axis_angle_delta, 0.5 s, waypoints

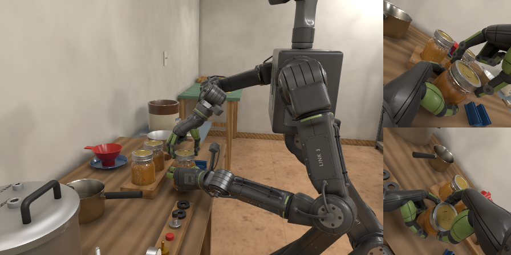R 379 62 129, 1 1 -100, 91 41 1, 65, tips 11 7 124, 25 87 125, 8 88 125, -11 43 56, -22 42 51. L 377 67 66, 22 -93 -31, -97 -24 1, 72, tips 13 -6 124, 24 -93 125, 7 -94 126, -10 -43 56, -22 -42 51. Base. Camera 166 1009 500, 19 -94 -27, -98 -20 1

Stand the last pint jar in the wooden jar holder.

right position: 0.1 -0.1 0.0; rotation: -0.12 0.13 -0.98 1.5; gripper: 5.0; thumb: 1.8 3.7 -0.7; index: -0.5 -1.8 -0.1; middle: -0.2 -1.9 -0.4; ring: 0.0 0.0 0.0; little: 0.0 0.0 0.0
left position: 0.0 0.0 -0.1; rotation: -0.02 -0.16 0.99 1.5; gripper: 7.5; thumb: 0.0 0.2 0.0; index: 0.0 -0.2 0.0; middle: 0.0 -0.2 0.0; ring: 0.0 0.0 0.0; little: 0.0 0.0 0.0
base: 0.0 0.0 0.0
